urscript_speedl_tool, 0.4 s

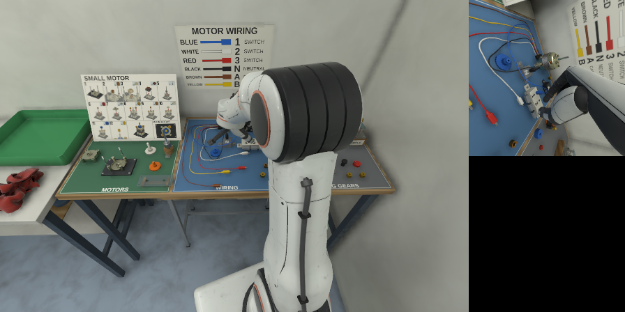R 59 616 692, 50 85 16, -33 2 94, 4, tips 21 48 177, 22 85 178, 9 61 105, -14 57 94, -30 56 84. Base. Camera 717, 0 73 69, 100 0 0

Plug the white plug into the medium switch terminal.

speedl(in_tool([0.063, -0.014, 0.031, -0.17, -0.46, -0.01]), a=5)
rq_move(247)
set_thumb([0.000, 0.000, 0.000])
set_index([0.000, 0.000, 0.000])
set_middle([0.000, 0.000, 0.000])
set_ring([0.000, 0.000, 0.000])
set_little([0.000, 0.000, 0.000])
set_base([0.000, 0.000, 0.000])
